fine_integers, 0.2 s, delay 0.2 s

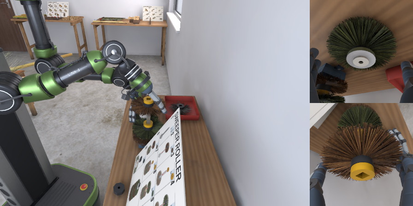R 592 167 211, 13 37 -92, -95 33 0, 126, tips 0 -76 145, 12 76 146, -12 75 146. L 517 314 40, 34 -16 -93, 41 91 0, 126, tips 0 85 140, 12 -84 141, -12 -84 141. Base. Camera 802 -397 601, -26 80 -54, 94 33 3
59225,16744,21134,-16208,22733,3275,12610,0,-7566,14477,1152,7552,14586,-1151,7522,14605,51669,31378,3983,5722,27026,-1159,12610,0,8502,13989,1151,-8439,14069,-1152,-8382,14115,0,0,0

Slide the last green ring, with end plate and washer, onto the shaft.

59267,16724,17287,-16178,22686,3290,11911,0,-5683,15094,1151,6074,15081,-1151,5891,15118,51667,31425,1715,5725,27017,-1145,12610,0,7102,14589,1152,-7092,14644,-1151,-6988,14689,10,6,1
